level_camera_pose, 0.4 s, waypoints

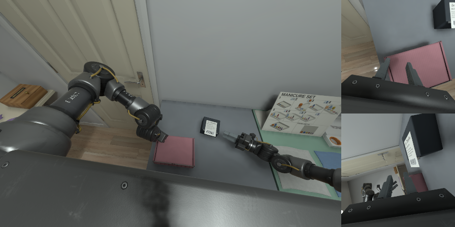R 333 647 280, -80 21 57, 17 98 -13, 30. L -51 639 278, 23 92 33, 82 0 -57, 44. Base. Head 8 56. Camera 801, 0 83 56, 100 0 0
R583662320420521557517598487030 L487660320523592533582500443044 B500500500 E500500

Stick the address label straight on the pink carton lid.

R582677321420521556518598489030 L487660320522592533583500444044 B499500500 E495500
